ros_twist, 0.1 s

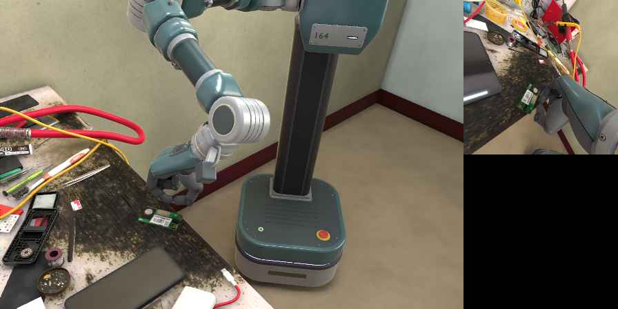R 574 -303 25, -2 -3 -100, -17 -99 3, 0, tips 18 36 106, 19 53 108, 7 44 64, -10 41 58, -22 41 52. Camera 1067 -168 523, -79 -5 -61, -10 99 4

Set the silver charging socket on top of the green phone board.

twist: {linear: {x: 0.025, y: 0.039, z: -0.058}, angular: {x: 0.00, y: 0.04, z: -0.17}}
gripper: {position: 0.000}
thumb: {thumb_x: 0.000, thumb_y: 0.000, thumb_z: 0.000}
index: {index_x: 0.000, index_y: 0.000, index_z: 0.000}
middle: {middle_x: 0.000, middle_y: 0.000, middle_z: 0.000}
ring: {ring_x: 0.000, ring_y: 0.000, ring_z: 0.000}
little: {little_x: 0.000, little_y: 0.000, little_z: 0.000}
